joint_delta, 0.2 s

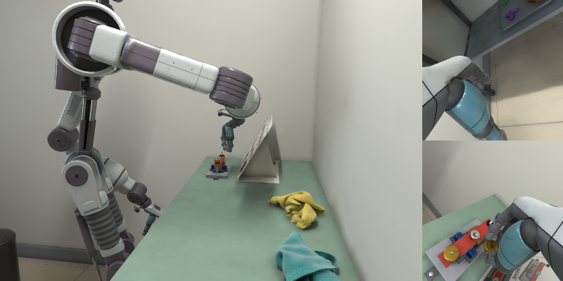R joints 79 21 -95 93 88 -44 -26, 559 178 916, -1 2 -100, -5 100 2, 16, tips 22 39 152, 35 78 155, 8 74 154. L joints -25 13 -5 88 -19 -23 26, 216 303 445, -6 16 -99, -100 -1 6, 119, tips 22 14 152, 30 -130 154, 6 -130 154. Torso joints 564. Camera 182 -1447 1281, 17 97 -20, 98 -18 0

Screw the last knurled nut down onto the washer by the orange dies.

R498437498466472504542484t503540482i495475490m499483491 L500500500500500501500500t500500500
